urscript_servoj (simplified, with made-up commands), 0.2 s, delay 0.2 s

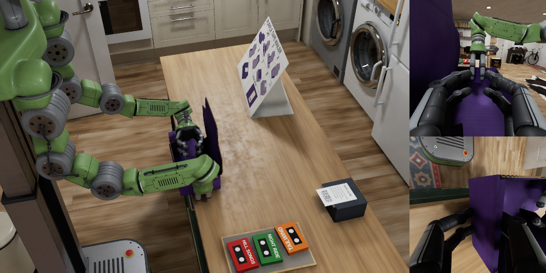R joints 9 -6 45 62 80 -132 -45, 494 -114 902, -2 51 -86, -1 86 51, 10, tips 18 -12 142, 18 14 144, -18 14 143, -18 -12 142. L joints 9 -2 47 26 126 -120 22, 493 27 962, 1 -100 -2, -100 -1 3, 22, tips 19 19 146, 18 -19 147, -18 -19 146, -18 19 147. Torso joints 782. Base. Camera 366 -1218 2112, 11 75 -66, 98 -19 -5
right: servoj([0.1517, -0.1120, 0.7863, 1.0800, 1.3960, -2.2966, -0.7789])
right: rq_move(234)
right: set_thumb([0.018, -0.012, 0.142])
right: set_index([0.018, 0.014, 0.144])
right: set_middle([-0.018, 0.014, 0.143])
right: set_ring([-0.018, -0.012, 0.142])
left: servoj([0.1522, -0.0361, 0.8141, 0.4561, 2.1954, -2.0896, 0.3910])
left: rq_move(211)
left: set_thumb([0.019, 0.019, 0.146])
left: set_index([0.018, -0.019, 0.147])
left: set_middle([-0.018, -0.019, 0.146])
left: set_ring([-0.018, 0.019, 0.147])
set_torso([0.782])
set_base([0.000, 0.000, 0.0000])

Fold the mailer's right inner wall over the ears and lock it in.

right: servoj([0.1826, -0.1018, 0.7707, 1.0572, 1.4440, -2.2866, -0.8138])
right: rq_move(219)
right: set_thumb([0.018, -0.017, 0.145])
right: set_index([0.018, 0.013, 0.145])
right: set_middle([-0.018, 0.013, 0.144])
right: set_ring([-0.018, -0.015, 0.145])
left: servoj([0.1525, -0.0322, 0.8082, 0.4505, 2.2005, -2.0944, 0.3916])
left: rq_move(210)
left: set_thumb([0.018, 0.019, 0.147])
set_base([0.000, 0.000, 0.0005])
